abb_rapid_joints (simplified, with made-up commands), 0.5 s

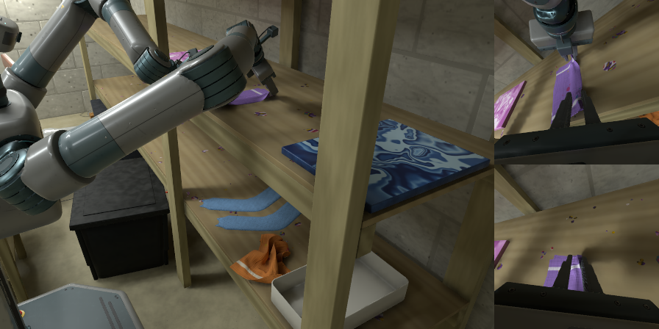R joints 123 28 -109 85 -86 51 74, 804 -86 514, 63 30 -71, -6 -90 -44, 23. L joints 139 -5 -112 105 80 -83 -90, 613 -83 514, 83 20 -52, -5 -90 -44, 23. Torso joints 468. Base. Camera 66 -1037 878, 49 73 -47, 83 -56 0
T_ROB_R: MoveAbsJ [122.5,27.8,-109.2,85.1,-85.9,51.1,74.0], v10, fine, tool0;
T_ROB_R: g_MoveTo 22.6;
T_ROB_L: MoveAbsJ [139.1,-5.3,-111.8,105.4,79.8,-83.2,-89.7], v10, fine, tool0;
T_ROB_L: g_MoveTo 22.9;
Set_torso [468.4];
Set_base [0.0,0.0,0.0];

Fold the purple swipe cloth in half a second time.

T_ROB_R: MoveAbsJ [124.5,29.1,-107.9,82.9,-82.4,55.7,66.7], v80, fine, tool0;
T_ROB_R: g_MoveTo 23.0;
T_ROB_L: MoveAbsJ [140.7,-5.1,-109.5,102.6,82.0,-82.3,-91.4], v60, fine, tool0;
T_ROB_L: g_MoveTo 23.7;
Set_base [-0.1,0.0,0.0];
